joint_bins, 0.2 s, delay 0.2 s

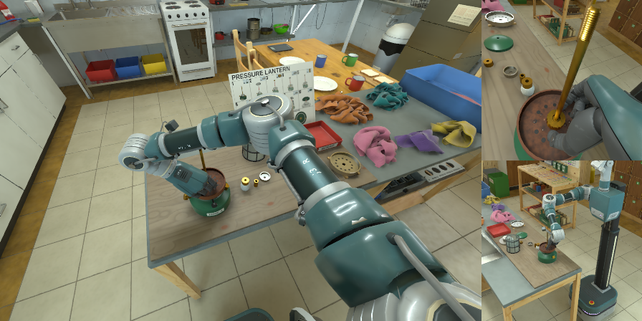R joints 88 7 -107 79 -88 117 39, 503 -47 123, 28 -32 -91, -76 -65 0, 22, tips 15 21 124, 15 73 125, 6 44 75, -10 40 66, -22 39 59. Torso joints 707. Base. Head -20 48. Camera 129 -28 626, 63 -23 -74, -34 -94 0

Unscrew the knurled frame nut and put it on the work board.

124 135 130 97 169 118 179 60 128 128 128 128 128 128 128 128 128 128 128 128 128 128 128 127 128 128 128 128 128
